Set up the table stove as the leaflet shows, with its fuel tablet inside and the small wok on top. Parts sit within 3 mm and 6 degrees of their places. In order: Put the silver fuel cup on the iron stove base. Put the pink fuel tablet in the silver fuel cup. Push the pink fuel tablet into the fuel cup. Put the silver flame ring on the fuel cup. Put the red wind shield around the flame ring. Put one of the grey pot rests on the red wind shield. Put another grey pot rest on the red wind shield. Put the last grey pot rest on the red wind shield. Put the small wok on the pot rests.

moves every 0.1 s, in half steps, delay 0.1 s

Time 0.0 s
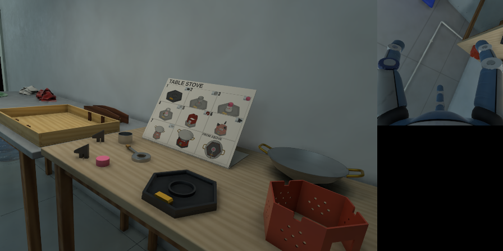C514 R436482303567561457551505586142t500418647i571541647m429541647e314431336

hold
R509500509506500499500t500506500i495497500m505497500
R522502521515498496500t500512500i490494500m510494500
R533504531523498492500i490494500m510494500e522488499
R537506539529498493500t500509499i491495499m509495499e529486502
R538512545532498495500t500506500i491495500m509495500e530484499
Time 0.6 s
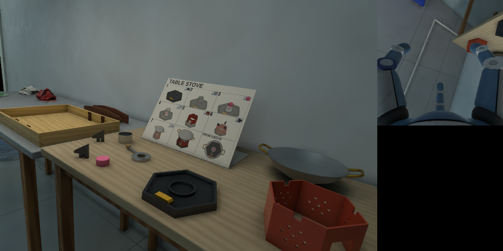C514 R441483308569563466550491586124t500430647i561535647m439535647e318429335

R538516549534498495500t500505500i490495500m510495500e532484499
R535522551534498497500t500506500i490494500m510494500e533486493
R531526554534498499500t500507500i490494500m510494500e532486485
R529528556532498499500t500508500i490494500m510494500e535486478
R528528558533498501500t500508500i490494500m510494500e538486474
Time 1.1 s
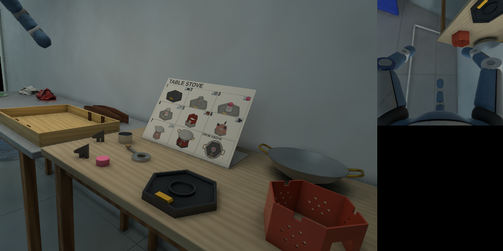C514 R451489323571569487549464579097t500439647i547527647m453527647e327425335

R524530561533498505500t500508500i490494500m510494500
R522532563533498505500t500508500i490494500m510494500
R521534566533498507500t500509500i489494500m511494500
R517534566532498509500t500509500i489494500m511494500
R515532568530500511500t500512500i489494500m511494500
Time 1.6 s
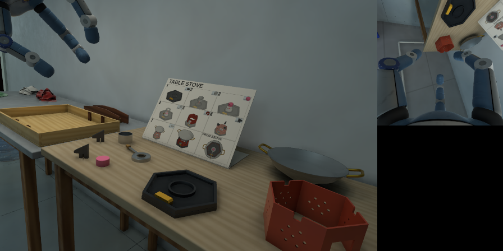C514 R457498341568573509551444565065t500452647i532519647m468519647e339421328

R513532571530500513500t500512500i489494500m511494500
R510532573531500515500t500512500i490494500m510494500
R506532574529500516500t500512500i495497500m505497500
R504532574529500516500t500512500i496498500m504498500
R500532575527500518500t500507500i498499499m502499499
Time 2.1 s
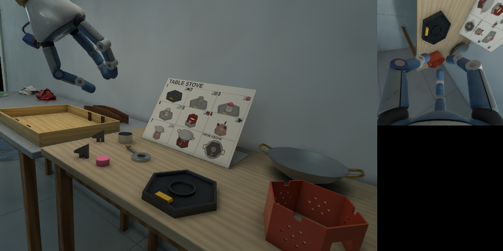C514 R460507361558576529560436548034t500470647i519511647m481511647e353420327

R496532578526500522500t500503498i493496497m507496497
R495532580526502522500t500503500i500499500m500499500
R493532580524502523500t500503499i498499499m502499499
R488532579522500525500t500507498i494496497m506496497
R485532581521500527500t500501501i502501501m498501501
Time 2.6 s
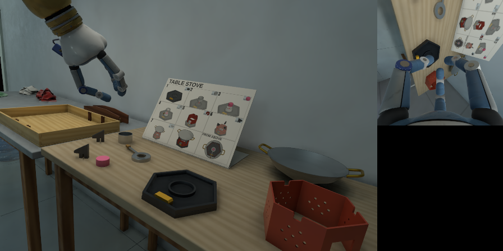C514 R458516383542578546575441532023t500478646i516509646m484509646e367420334

R483534584519502527500t500501500i499500500m501500500
R483536584519502527500t500503499i496498498m504498498e550516535
R483538584517502528500t500500501i503502501m497502501
R485538583513502528500
R485540585510500527500
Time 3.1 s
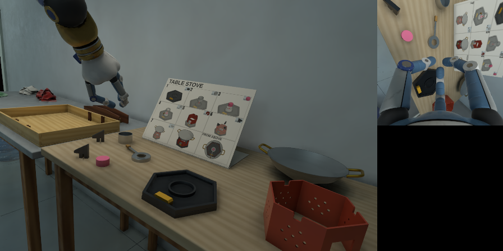C514 R454526406522579557589459522018t500481646i514508645m487508645e380424345

R487542585510500525500
R489542585508502525500
R491542584506502525500
R493544584505502521500
R495546584505500519500
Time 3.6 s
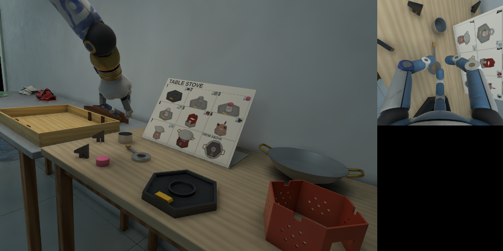C514 R450538429504578562596481518025t500479647i518510646m483510646e394433359

R499546583503500518500
R501544583503502518500
R505544580502502514500
R505546568502500510500
R504548552501500508500
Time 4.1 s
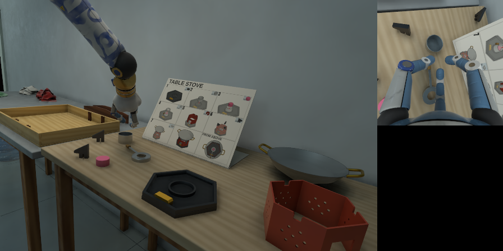C514 R450550452492577563598496518025t500479647i518510646m483510646e404449374

R501546534501500506500
R501544516
R501530504
R500512500
hold
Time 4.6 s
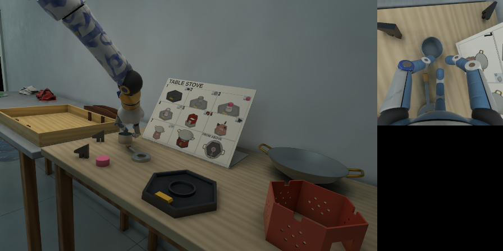C514 R451561458489577563598500518025t500479647i518510646m482510646e409460380

R500500500
hold
R499508508
R500520522
R499528531
R498526529
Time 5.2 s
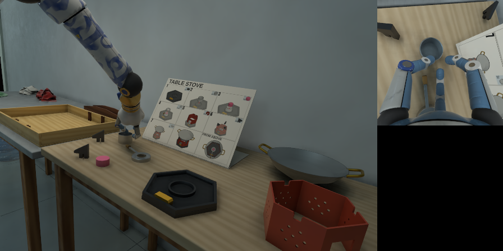C514 R450563460489577563598500518025t500479647i518510646m482510646e410462382

R498524523
R497520517
R498512511
hold
R500500500
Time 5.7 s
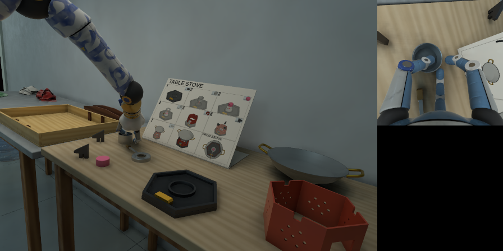C514 R450569466489577563598500518025t500479647i518510646m482510646e411468386

hold
Rt500502499
Rt500506499i496498500m504498500
Rt500506500
Ri496498500m504497500
Rt500504500i496497500m504497500
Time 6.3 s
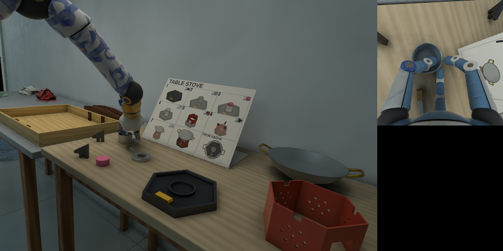C514 R450569466489577563598500517017t500484647i515509647m485509647e411468386

Rt500505500i496497500m504497500
Rt500505500i496497500m504498500
Rt500505500i495497500m505498500
Rt500505500i495498500m505498500
Rt500500499i499500500m505497500
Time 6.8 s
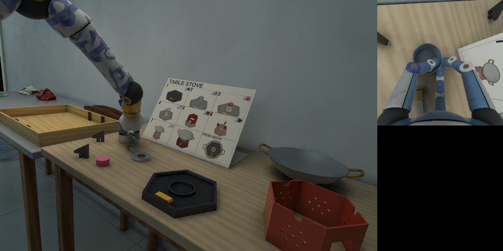C514 R450569466489577563598500517006t500490647i510506647m490506647e411468386

Rt500504497i495497497m504497497
Rt500509495i490493493m509493493
Rt500515492i485490489m513491489
hold
Ri487490491m512491491
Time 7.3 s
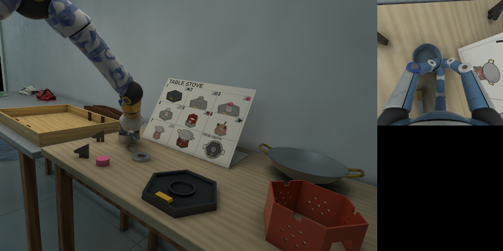C514 R450569466489577563598500517000t500491646i507505645m494505645e411469386

Rm511490492
Ri488490491
hold
R502478500
R504444499500502500500
R518432483500510500500
R542442459498520500500
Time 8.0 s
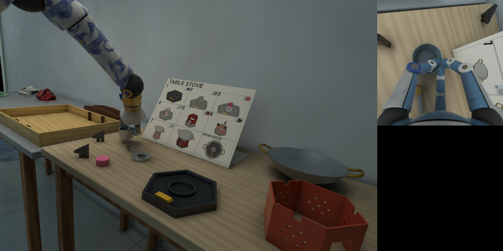C514 R451562466490577564599500516000t500492646i506505645m494505645e409465385

R563458439496528501500i489489491m510489492
R568474430496532501500
R569482424498534500500e500476476
R567484423498536500500
R564486419498536500500
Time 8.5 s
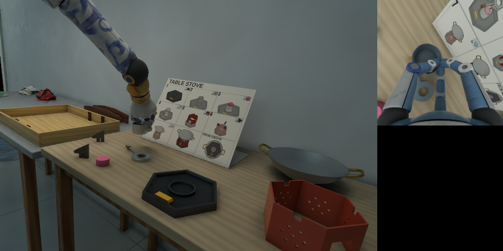C514 R469553448508578562599500487000t500491646i507504645m494505645e408455377

R561490415498536500500
R559490416498536500500
R555492412498536500500
R551494411500536498500i490489492m509488492
R548498409500536498500
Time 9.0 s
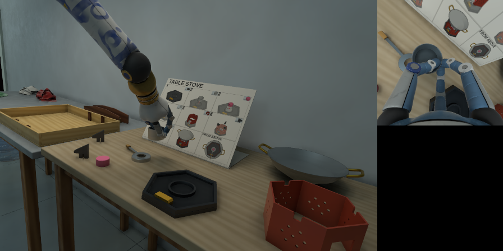C514 R486550424528579555589500454000t500491646i507504645m494505645e409450369

R546498408498536500500
R542500406500536500500
R535502405500536498500
R533504404500536498500
R529506404500536498500
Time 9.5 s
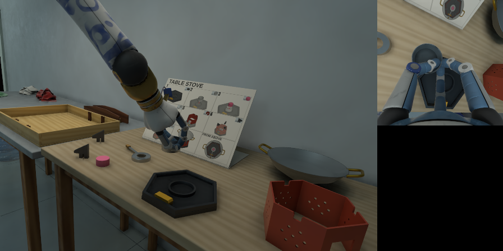C514 R498551398546578542568500427000t500491646i507504645m494504645e411446361

R525508405500536498500m508488493e505496483
R520514412502532498500e509502491
R516522423502528498500
R512530447500520498500
R504538473
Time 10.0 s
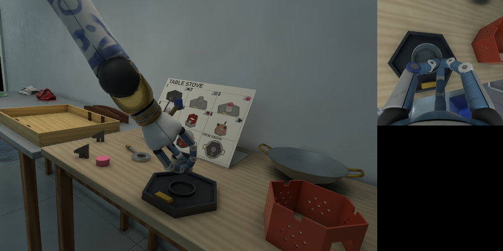C514 R505555374558577528543500410000t500491646i507504645m494504645e413447357

R501532492500504498500t500514492i491489493m507488493
R502514498
hold
hold
hold
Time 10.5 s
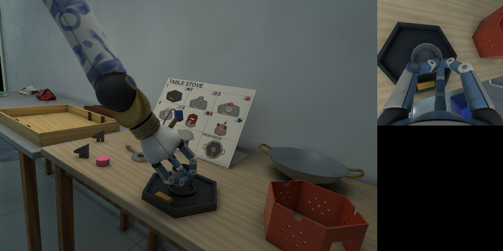C514 R505560371559576526541500409000t500491646i506504645m494504645e416451360

hold
R499506506488500504500
R502514510477500506500
R504520510477500506500
R503520508483502505500t500515492i492489493m506488494
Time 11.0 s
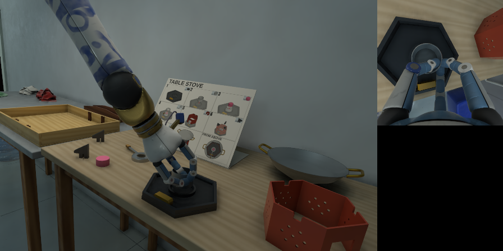C514 R505563373557580518541491409000t500491646i507504645m494504645e416451361

R503518504490502502500
R500516502
R498510502
hold
Ri494487493
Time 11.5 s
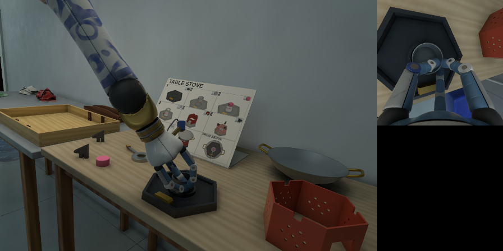C514 R506567373556582512540486410000t500491646i506504645m494503645e418454363

hold
Rt500511494i495490495m505493496
Rt500504498i498497499m501497499
Rt500499500i501500500m499500500
Rt500499500i501501500m499500500
Rt500498500i502500500m498501500
Rt500498500i502501500m498501500
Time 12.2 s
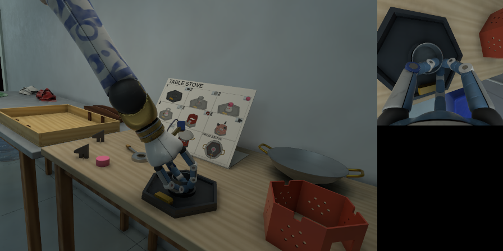C514 R506567373556582512540486410003t500489647i507506646m493505646e417454363

Rt500495500i506502500m494503500
Rt500492500i510504500m492504500
Rt500494500i508503501
hold
Rm498501501
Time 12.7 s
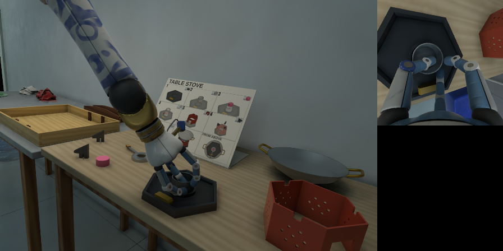C514 R506567373556582512540486410020t500481647i516509646m485509646e417454363

hold
hold
R481474495t500495500i505503500m495503500
R458446492t500489500i510505500m490506500
R435440498503500504500t500484500i514508500m486508500
R418452507503502508500t500486500i512507500m488507500e455432436
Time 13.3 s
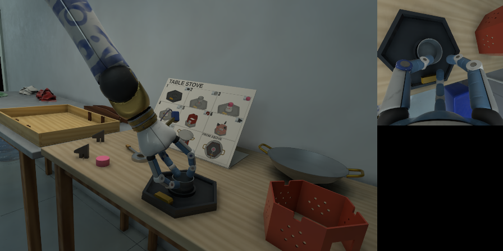C514 R500559372556582513540486409035t500474647i522513647m478513647e413449362

R407468515506502511500e456442440
R400484520506502515500e446458490
R398494520506504515500e438468520
R393498515507506517500e435470525
R395496515507506519500
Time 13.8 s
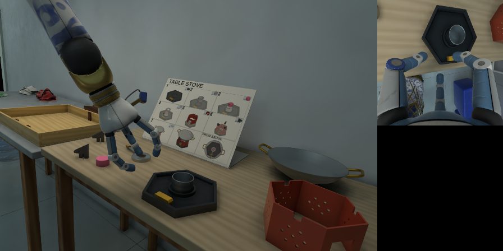C514 R474552377547587516539496408058t500463647i532518647m468518647e398434355

R398498518505506521500
R401498530502508526500
R407498541500510528500
R424500555497512531500
R443504564493512533500
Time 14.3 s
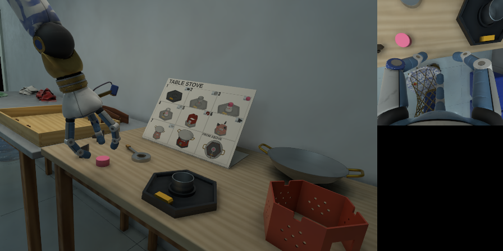C514 R447551385529594516531507405058t500463647i532519647m468518647e379430365

R470506578487512532500
R490510587485512531500
R497520583486510525500
R499528569489508518500
R499536543494506511500
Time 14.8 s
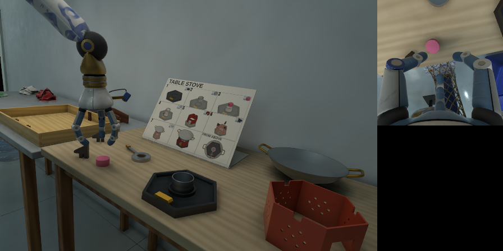C514 R440555405504600502519501402058t500463647i532519647m468518647e373443387

R499540518
R499526506500500502500
hold
hold
hold
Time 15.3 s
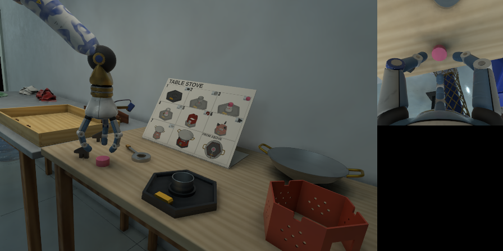C514 R440561409500600500517500401058t500463647i532519647m468518647e377451394

R503516504
R503534506
R503538504
R502532502
R500526502
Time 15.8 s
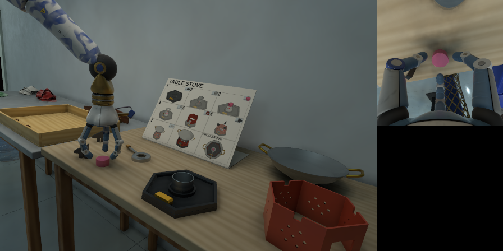C514 R441568410500600500517500401058t500463647i532519647m468518647e379454396

R500520500
R500510500
hold
R500500500
hold
Rt500503500i497498500m502499500
Rt500506500i495497500m504498500
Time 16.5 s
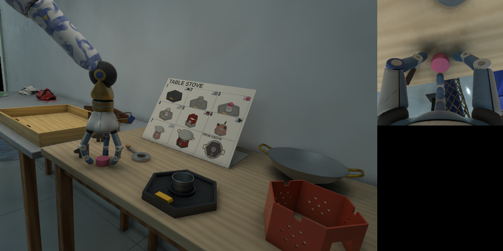C514 R441572411500600500517500401058t500463647i532519647m468518647e380457397

hold
Rt500506500i495497500m504498500
Rt500506500i495497500m504497500
Rt500506500i495497500m504497500
Rt500506500i495497500m504497500
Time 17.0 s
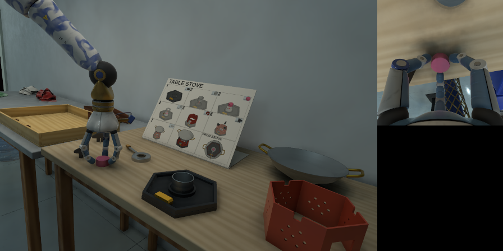C514 R441572411500600500517500401042t500472647i525514647m474515647e380456397

Rt500506500i495497500m504498500
Rt500501500i499499500m502499500
Rt500504498i495497498m505498498
Rt500507497i491494496m509495497
hold
Rm508495497
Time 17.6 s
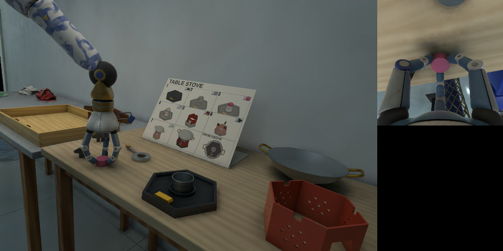C514 R441572411500600500517500401036t500475647i522513647m477514647e380456397

Ri491495496
hold
hold
R500466498
R501436494502498498500
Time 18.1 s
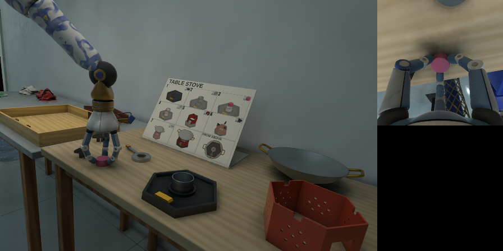C514 R441571411500600500517500401035t500475647i522513647m476513647e380457397

R500430474505490493500
R502440451508482489500
R504458437510478484500
R505472432509476480500
R515478439507474479500
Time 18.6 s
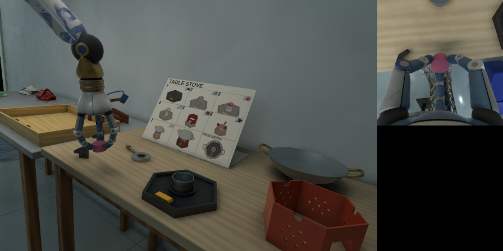C514 R442555399510599508531505405035t500475647i522513647m476513647e376441384

R524480448505474479500
R540484457501474480500
R557484465497474480500
R576486472493474483500
R589488476492474487500
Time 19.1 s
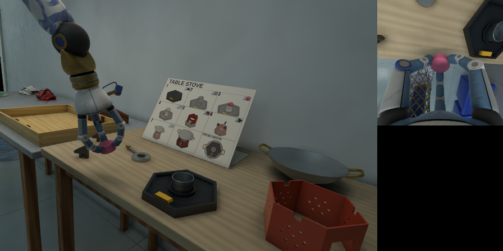C514 R453550387526595515555498416035t500475647i522513647m476513647e380432369

R596490483488476498500
R599492488485478506500
R600494494486480514500
R602496494485482519500
R602498492487484520500
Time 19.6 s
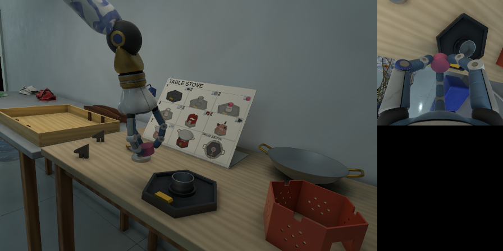C514 R480548383519598508572492431035t500475647i522513647m476513647e397443374

R596500491489484520500
R583508489493486517500
R567518489494490513500
R541530493497494509500
R520538499500496502500
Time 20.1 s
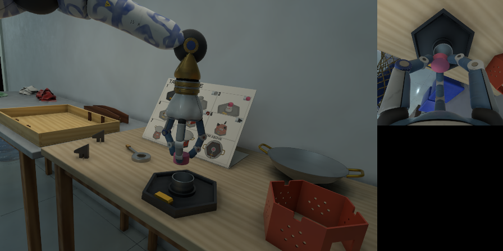C514 R502551380500600499581499441035t500475647i522513647m476513647e422468372

R506524501
hold
hold
hold
hold
R500506500t500505498i494496498m506497498
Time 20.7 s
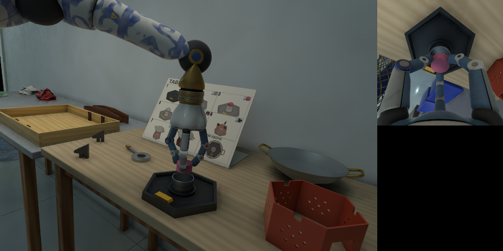C514 R504555380500600500581500442035t500475647i522513647m476513647e425473370

R498514500t500504498i496497498m505498498
R498518500t500503499i497498499m504498499
R498516500i497498499m503499499
R500516500t500502499i497498499m502498499
R500516500i498498499m502499499
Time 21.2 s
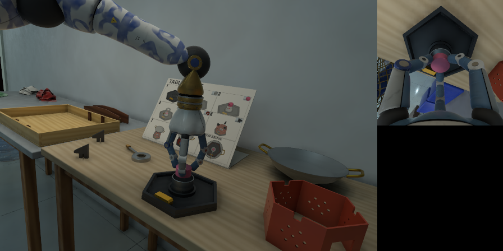C514 R503559380500600500581500442036t500475647i523513647m476514647e425474371

R500512500i498499499
R500510500m502499499
Rm501499499
Rt500502500
hold
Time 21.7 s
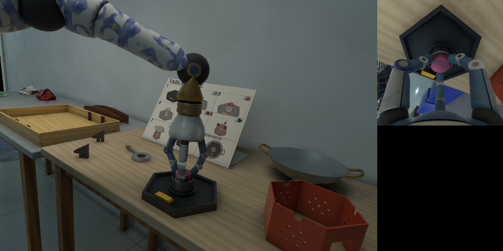C514 R503562380500600500581500442037t500475646i523513647m476514646e426476371

hold
Rt500501500i499499500
Rt500500499i500500501m501500500
Rt500499499i501501500m499501500
Rt500498499i502501499m498501500
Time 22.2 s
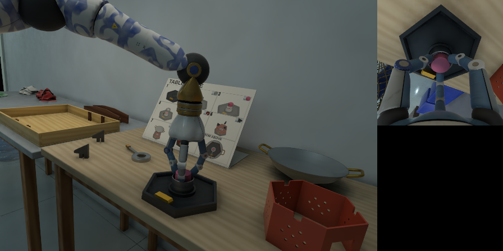C514 R503562380500600500581500442038t500474647i523514647m476514646e426476371

Rt500497500i502501499m497501500
Rt500497500i503502500m497502500
Rt500491500i507504500m493504500
Ri507504500
Rm496502500
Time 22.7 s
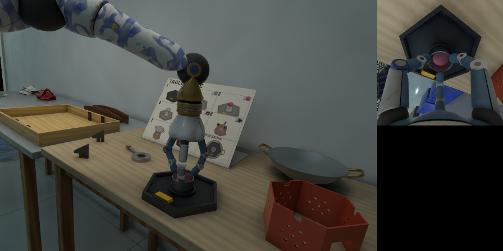C514 R503562380500600500581500442047t500470646i527516647m472516646e426476371

Rt500497500
hold
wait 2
Rt500494500i505503500m495503500
Rt500489500i510505500m490506500
Rt500484500i514508500m486508500
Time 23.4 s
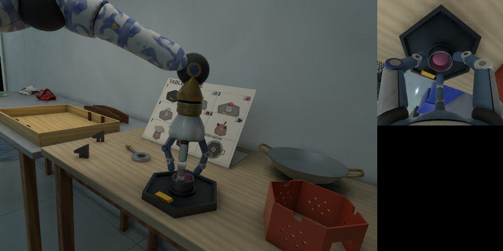C514 R503562380500600500581500442063t500460646i534520646m466519646e426476371

Rt500483500i516509500m484509500
Rt500482500i517510500m484510500
Rt500483500i517510500m484510500
Rt500482500i516509500m484510500
Rt500482500i516509500m484509500
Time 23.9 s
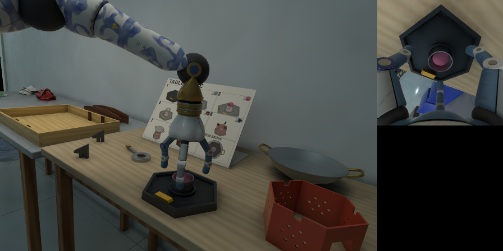C514 R503562380500600500581500442116t500434647i558533647m443533647e426476371

Rt500490501
R498500498t500495501
R480490491t500496500m498501500
R461478482t500497499e470452513
R444478477t500499499e460442516
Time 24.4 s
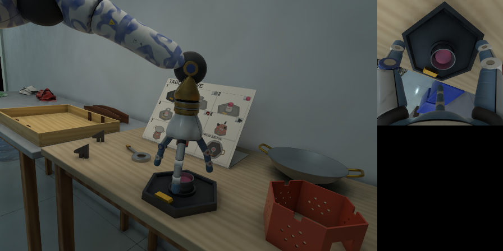C514 R500561379501600500581500442142t500418647i571541647m429541647e425473371

R437490474
R441496475
R450498480
R470498489
hold
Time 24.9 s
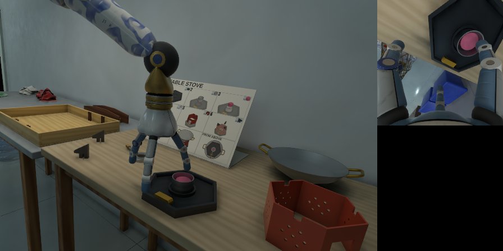C514 R486559372501600500581499442142t500418646i571541647m429541647e414458374

hold
hold
R500510502
R501520504
R501522504
